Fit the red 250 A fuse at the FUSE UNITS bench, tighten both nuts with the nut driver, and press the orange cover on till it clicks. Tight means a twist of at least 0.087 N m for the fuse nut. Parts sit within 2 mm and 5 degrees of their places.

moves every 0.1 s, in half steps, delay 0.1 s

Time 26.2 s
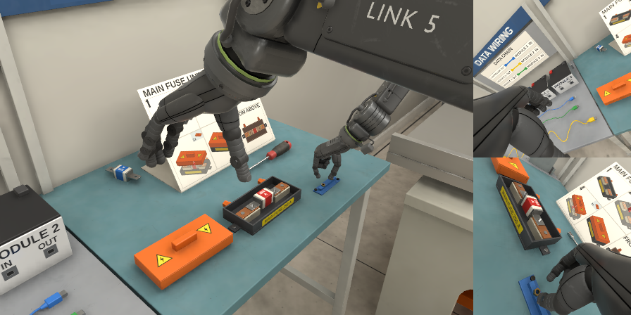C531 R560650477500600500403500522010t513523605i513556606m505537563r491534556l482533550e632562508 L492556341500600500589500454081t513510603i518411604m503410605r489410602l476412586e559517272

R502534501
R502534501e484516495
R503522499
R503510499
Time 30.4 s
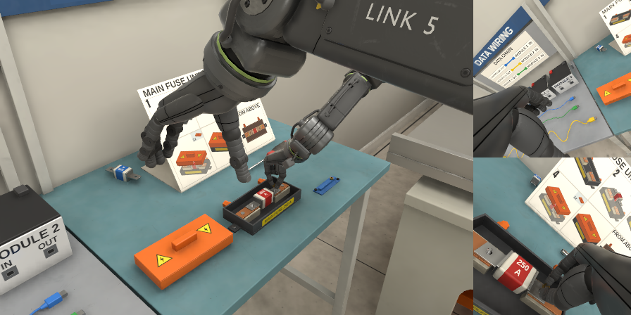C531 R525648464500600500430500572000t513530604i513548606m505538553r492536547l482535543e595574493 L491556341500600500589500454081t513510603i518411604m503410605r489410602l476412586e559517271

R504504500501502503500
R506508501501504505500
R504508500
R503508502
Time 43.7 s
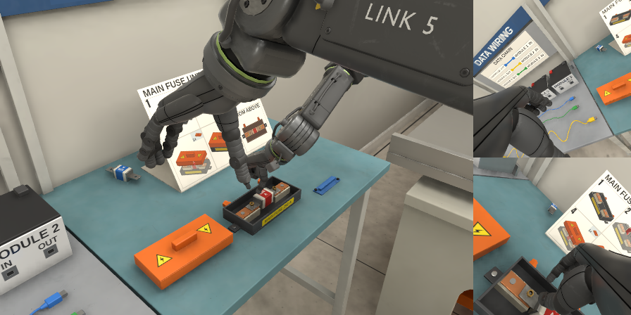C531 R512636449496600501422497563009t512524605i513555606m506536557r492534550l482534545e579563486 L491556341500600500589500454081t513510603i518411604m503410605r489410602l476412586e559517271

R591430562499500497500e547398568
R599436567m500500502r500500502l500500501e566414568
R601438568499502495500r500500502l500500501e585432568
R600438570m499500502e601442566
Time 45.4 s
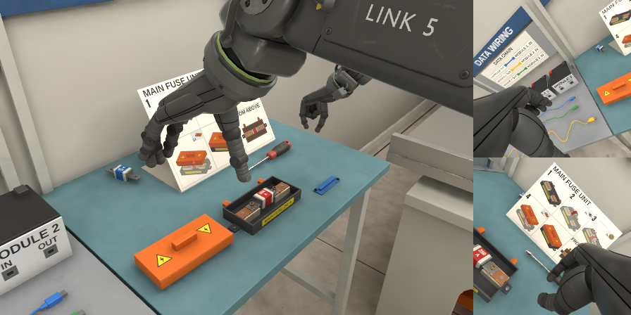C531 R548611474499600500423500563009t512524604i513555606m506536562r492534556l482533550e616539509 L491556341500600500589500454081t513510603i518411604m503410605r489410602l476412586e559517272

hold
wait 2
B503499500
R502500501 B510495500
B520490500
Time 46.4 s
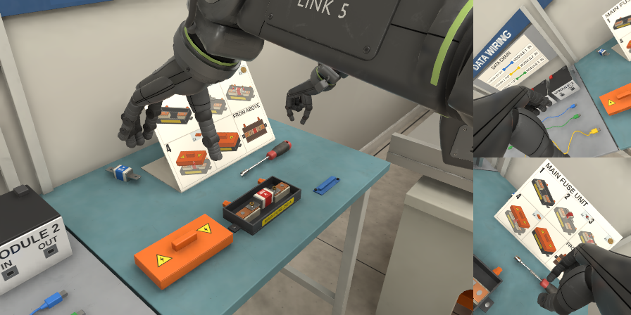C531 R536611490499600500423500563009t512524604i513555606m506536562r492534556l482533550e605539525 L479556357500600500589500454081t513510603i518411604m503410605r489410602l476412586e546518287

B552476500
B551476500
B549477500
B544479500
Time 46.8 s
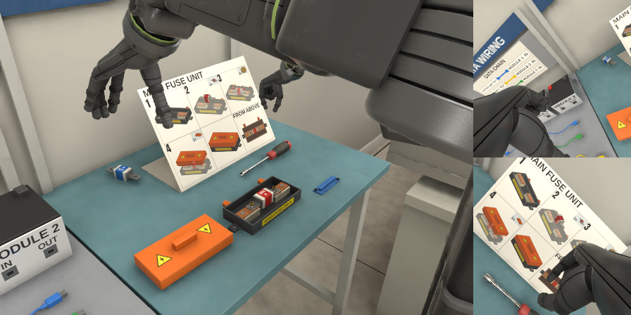C531 R520612510499600500423500563009t512524604i513555606m506536562r492534556l482533550e590539545 L463556377500600500589500454081t513510603i518411604m503410605r489410602l476412586e531517307

B536483500
B528487499
B518492499
hold
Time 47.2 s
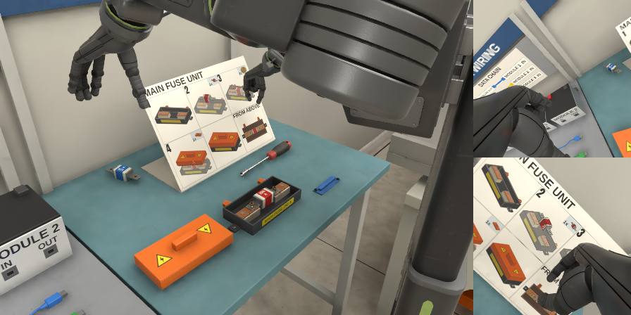C531 R512612522499600499423500564009t512524604i513555606m506536562r492534556l482533550e581539556 L455556390500600500589499454081t513510603i518411604m503410605r489410602l476412586e523517318

hold
hold
hold
hold
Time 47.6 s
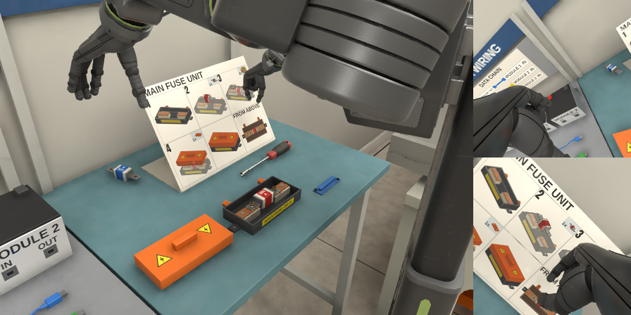C531 R513611520499600500423499564009t512524604i513555606m506536562r492534556l482533550e581539556 L456555388500600500589500454081t513510603i518411604m503410605r489410602l476412586e523517318

hold
hold
hold
hold
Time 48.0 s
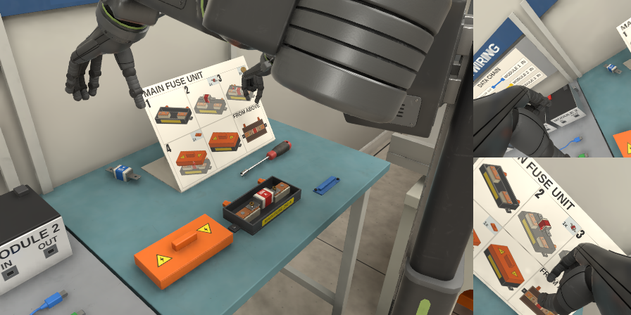C531 R512612522499600500423500564009t512524604i513555606m506536562r492534556l482533550e581539556 L455556389500600500589500454081t513510603i518411604m503410605r489410602l476412586e522517318

hold
hold
hold
hold
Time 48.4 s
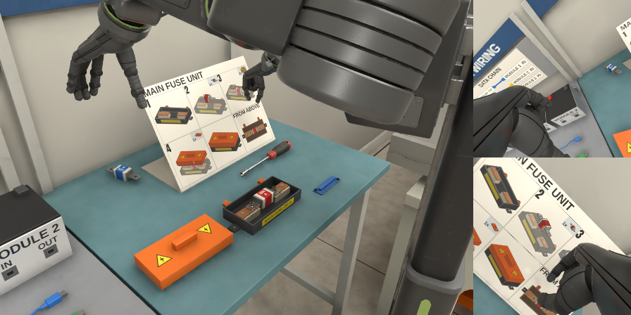C531 R512611521499600500423500564009t512524604i513555606m506536562r492534556l482533550e581539556 L455556388500600500589500454081t513510603i518411604m503410605r489410602l476412586e522518318

Rt500496501i500505501m499500503r500499501
Rt500486502i500516502m499504518r500497509l501498505
Rt500474501i501526500m498523536r498509534l500500522
Rt500471498i503524498m497544537r496533545l497519538
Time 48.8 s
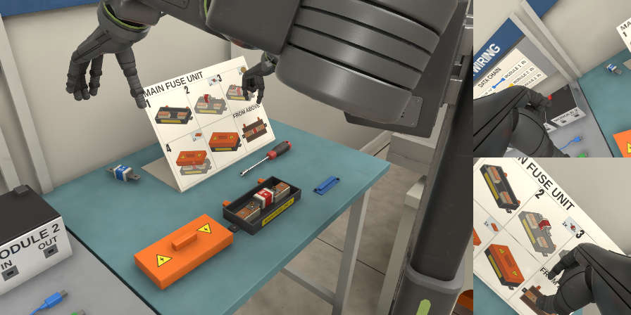C531 R512611521499600500423500564032t512511607i513571607m504540582r492531569l483530557e581539556 L455556388500600500589500454081t513510603i518411604m503410605r489410602l476412586e522517318

Rt500479497i505519497m499544524r497552535l492548533
Rr498544514l493553514
Rm501516500r502523501
Rr501513498l500514494
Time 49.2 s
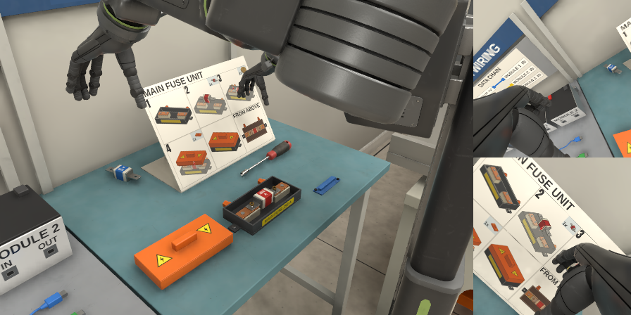C531 R512611521499600500423500564081t512490603i518589604m503585606r489583604l475583588e581539556 L455556389500600500589500454081t513510603i518411604m503410605r489410602l476412586e522518318

Rl501505497
Rr500505499
hold
R503500499500498500500t500507501i500494501m500497500r500497500l500497502
R506504501500484500500t500512501i500489501m500491500r500491500l500492504
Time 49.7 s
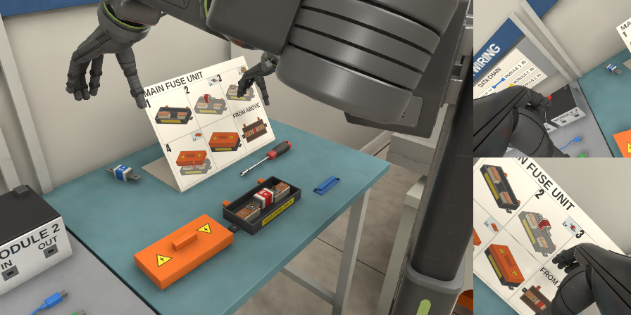C531 R512611521499600500423500564081t512490603i518589604m503589605r489590602l477586587e581539556 L455556388500600500589500454081t513510603i518411604m503410605r489410602l476412586e522517318

R511510502500468500500t500515501i500486501m500488500r500489500l500490504
R517516503500448500500t500512500i500488500m500488500r500489500l500490503
R521522504500434500500t500504500i500495500m500489500r500489500l500497501e574514510
R523524505499424502500t500503500i500496500m500495500r500496500l500498500e580518504
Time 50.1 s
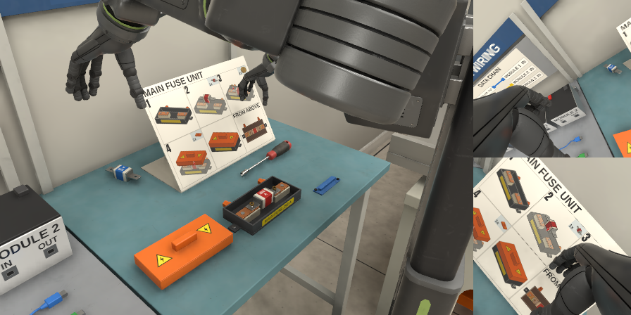C531 R513613521500600500411500546056t512506605i518573605m503576605r489577602l477574592e589540557 L455556388500600500589500454081t513510603i518411604m503410605r489410602l476412586e522518318

R522524506499420502500t500503500i500499500m500501500r500496500l500499500e576520502
R522524506499420502500t501510500i500496500m500501500e561512500
R522524506499420502500t500501500i500499500m500498500e546512497
R522524506499420502500t500507500i500495500m500496500e532508498
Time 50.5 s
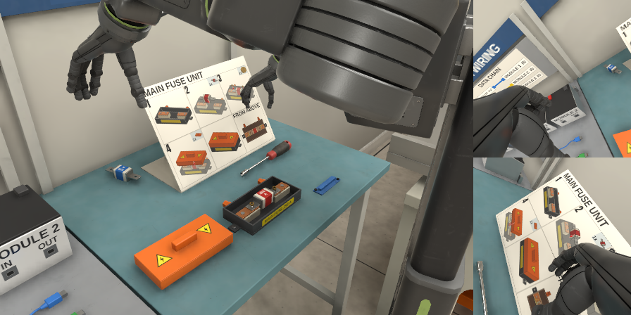C531 R517618522501600500400501500048t513512605i518570605m503574605r489572603l477573592e600543557 L455556389500600500589500454081t513510603i518411604m503410605r489410602l476412586e522518318

R520524505499420502500t500496500i500501500m500498500e517508499
R520524505499420502500m500499500e503510499
R520524505501420503500
R519524504499420502500
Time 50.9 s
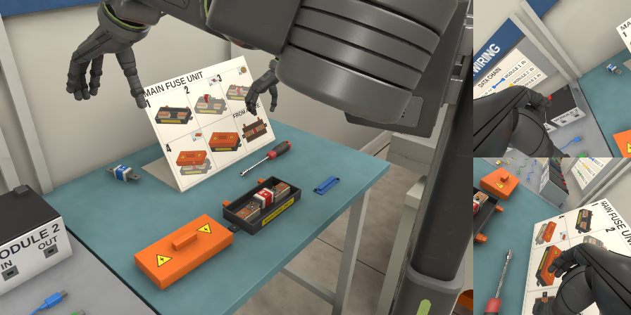C531 R521623523501600500412501453048t513510605i518570605m503571605r489572603l477573592e602545557 L455556389500600500589500454081t513510603i518411604m503410605r489410602l476412586e522518318

R519522504498420503500
R520524502498420503500
R521524501499420502500
R521524501499418502500
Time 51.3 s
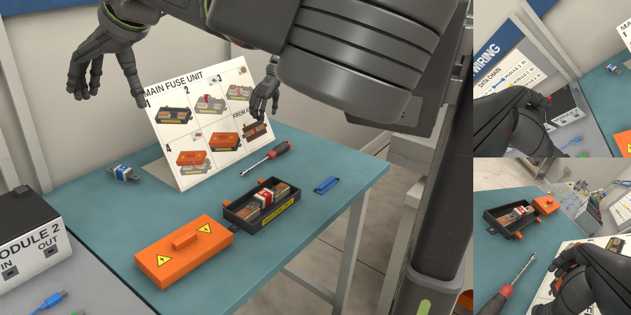C531 R524627524500600500443500418050t513508605i518571605m503571605r489572603l477573592e598548557 L455556389500600500589500454081t513510603i518411604m503410605r489410602l476412586e522518318

R521524504500418500500e450516498
R521524504500420500500e444512496
R521526504500420500500e440512494
R521526504500420500500
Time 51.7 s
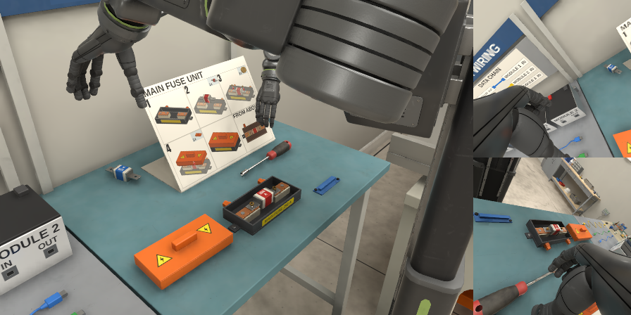C531 R527632525500600499489499401050t513508605i518571605m503571605r489572603l477573592e589551557 L455556389500600500589500454081t513510603i518411604m503410605r489410602l476412586e522518318

R521526504502420501500e442510491
R521524504503420499500e439506489
R522524506503420499500e440508487
R522526506503420499500e446508486
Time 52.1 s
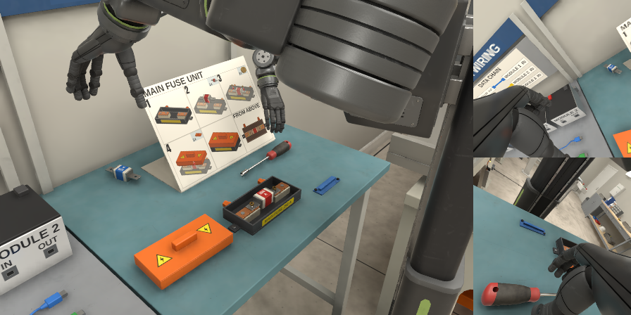C531 R531636525500600499537499407050t513508605i518571605m503571605r489572603l477573592e579553555 L455556389500600500589500454081t513510603i518411604m503410605r489410602l476412586e522517318

R520530505502424501500e444502485
R515540502502444501500e447502484
R511546502503466499500
R506536501
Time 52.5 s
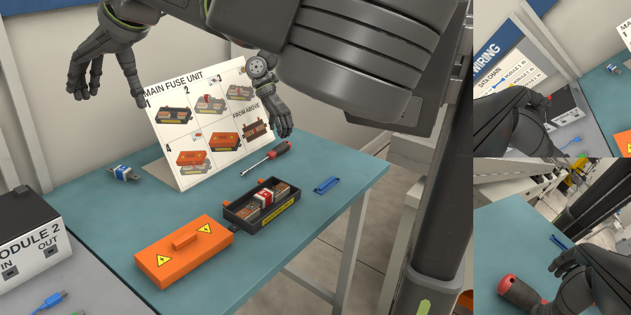C531 R534642526500600499570500429050t513508605i518571605m503571605r489572603l477573592e571554552 L455556388500600500589500454081t513510603i518411604m503410605r489410602l476412586e522518318

hold
R504506500500498500500
hold
hold
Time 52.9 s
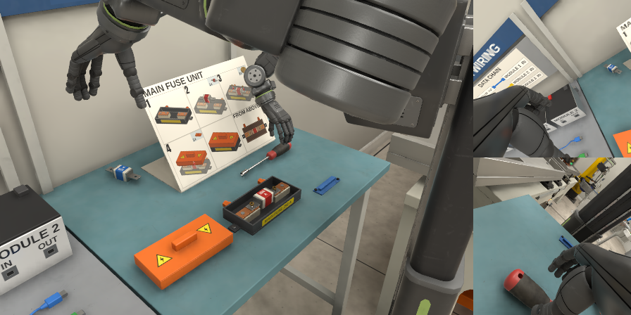C531 R534646526500600500573500432050t513508605i518571605m503571605r489572603l477573592e569555552 L455556389500600500589500454081t513510603i518411604m503410605r489410602l476412586e523518318

hold
R500514500
R502530501
R502546501
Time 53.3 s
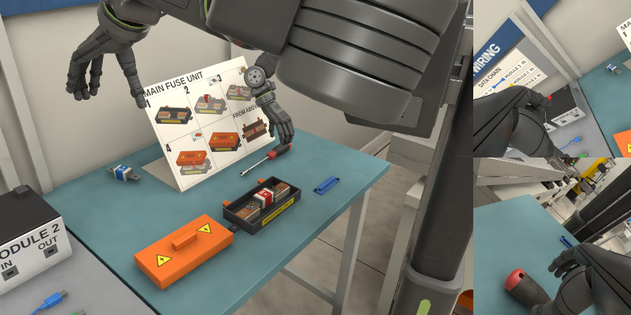C531 R534648526500600500574500432050t513508605i518571605m503571605r489572603l477573592e569556551 L455556388500600500589500454081t513510603i518411604m503410605r489410602l476412586e522518318

R503552499
R503550499
R502542501
R502526501
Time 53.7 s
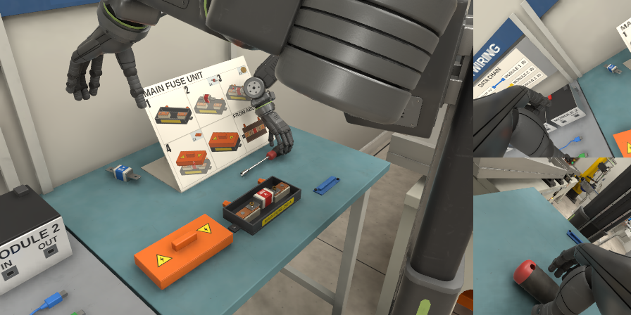C531 R534657526501600500573499432050t513508605i518571605m503571605r489572603l477573592e566562549 L455556389500600500589500454081t513510603i518411604m503410605r489410602l476412586e522518318

hold
hold
R503500499t500502500i500497500m500497500r500497500l500497500
Rt500505500i500495500m500495500r500495500l500494500
Rm500495500
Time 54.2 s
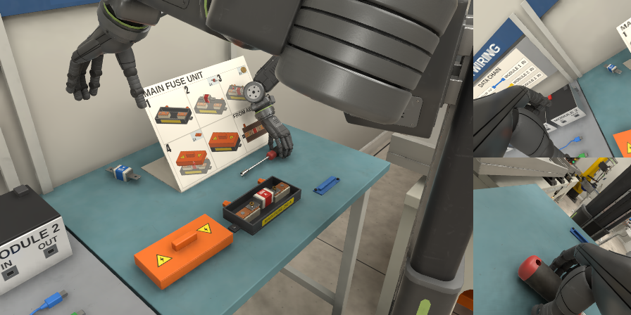C531 R534659526500600500574500432048t513509605i518569605m503569605r489570603l477571592e566563548 L455556388500600500589500454081t513510603i518411604m503410605r489410602l476412586e522518318

Rt500504500i500495500m500495500r500495500l500495500
Rt500504500i500495500m500495500r500495500l500495500
Rt500504500i500495500m500495500r500494500l500495500
Rt500504500i500495500m500495500r500494500l500495500
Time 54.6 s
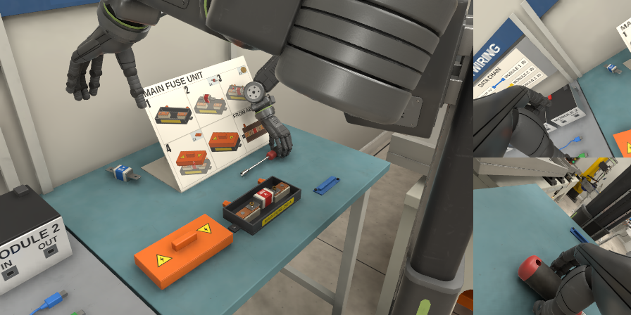C531 R534659526500600500574500432036t513515605i518563605m504563605r489564603l477564592e566563548 L455556388500600500589500454081t513510603i518411604m503410605r489410602l476412586e522518318

Rt500504500i500495500m500495500r500494500l500495500
Rt500505500i500494500m500495500r500494500l500495500
Rt500502500i500494500m500495500r500494500l500495500
Rt501512497i500494498m500498499l500496500
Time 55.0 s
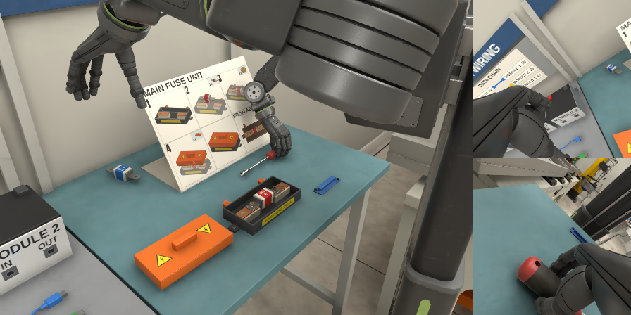C531 R534659526500600500574500432028t513517605i518558606m504558606r489557603l477558592e566563548 L455556388500600500589500454081t513510603i518411604m503410605r489410602l476412586e522518318

Rt502525492i499490496m500495497r500496499
Rt503534486i499485494m500493496r501494498
Rt503531488
Ri500482494m500491497l500499500
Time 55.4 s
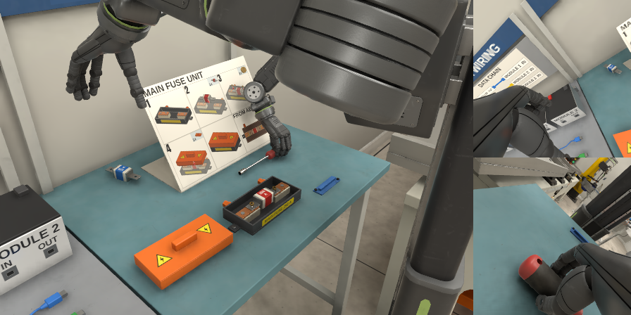C531 R534659526500600500574500432023t514522604i517558605m503557605r489555603l477555592e566563548 L455556389500600500589500454081t513510603i518411604m503410605r489410602l476412586e522518318

Rt501529489i500481494
hold
hold
R500484500e502484504
R500466500e502472508
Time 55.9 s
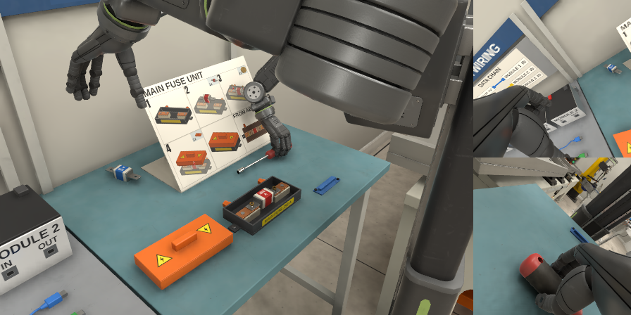C531 R534658526500600500574500432023t515522604i518558605m503557605r490555603l477554592e566563548 L455556389500600500589500454081t513510603i518411604m503410605r489410602l476412586e522518318

R503440499
R503422499
R503412499
R503412499500500500500t499529488i499482494m501491497r500494498
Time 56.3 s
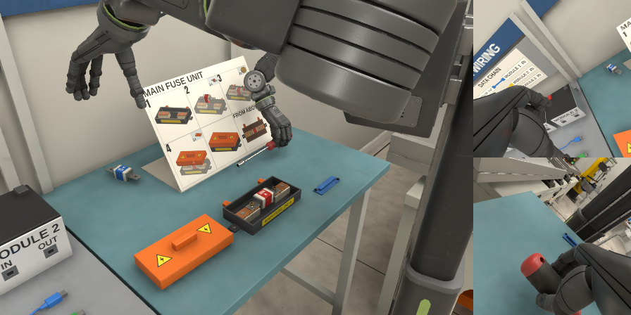C531 R534646526500600500574500432023t515522604i518557605m503557605r490555603l477554592e570555552 L455556389500600500589500454081t513510603i518411604m503410605r489410602l476412586e523517318

R504426500
R503442499e515466509
R503466499
hold
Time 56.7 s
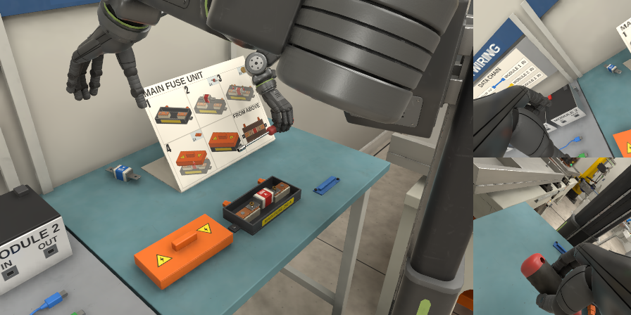C531 R534635526500600501574500432023t514522604i517558605m503557605r489555603l477554592e573549554 L455556389500600500589500454081t513510603i518411604m503410605r489410602l476412586e522517318

hold
hold
hold
B494503500
B483508500
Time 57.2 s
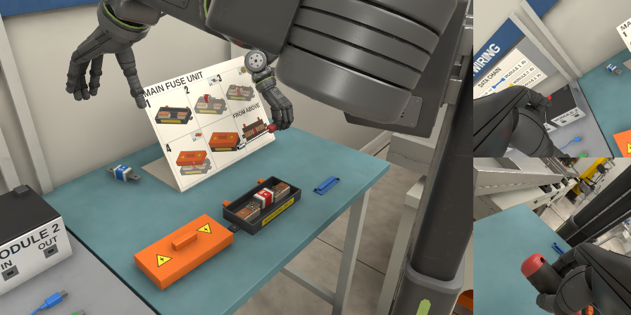C531 R534635526500600500574500432023t514522604i517558605m503557605r489555603l477554592e574549553 L455556389500600500589500454081t513510603i518411604m503410605r489410602l476412586e523517318

Rt499528489r501493497 B471513500
B461518500
B453522500
B448524500
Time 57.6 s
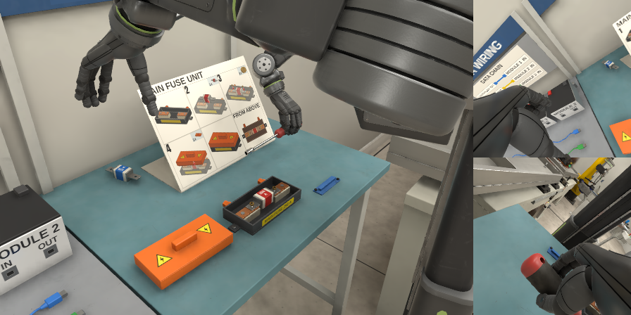C531 R544635514500600500573500432023t514522604i517557605m503557605r489555602l477554592e585548539 L465555377500600500589500454081t513510603i518411604m503410605r489410602l476412586e535517303

B445525500
B445526500
R498500503499500502500 B447525499
B452522499
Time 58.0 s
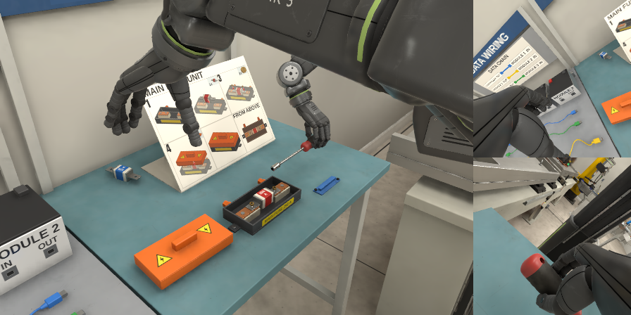C531 R560635493500600500573500432023t514522604i517557605m503557605r489555602l477554592e601549518 L481556355500600500589500454081t513510603i518411604m503410605r489410602l476412586e550518283

B460518500
B469514501
Rt498528489r501494498 B480509500
hold
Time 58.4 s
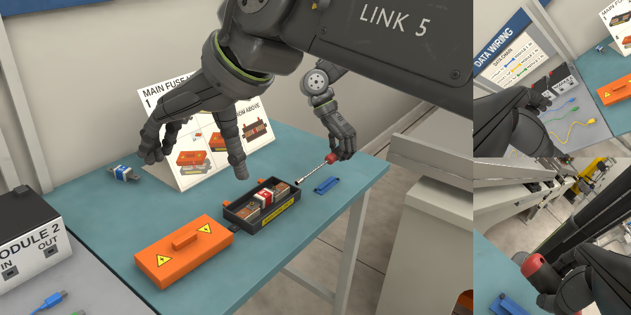C531 R571634478499600500573501432023t513522604i517557605m503557605r489555602l477554592e610549506 L493555340500600500589500454081t513510603i518411604m503410605r489410602l476412586e559518270

hold
hold
hold
hold
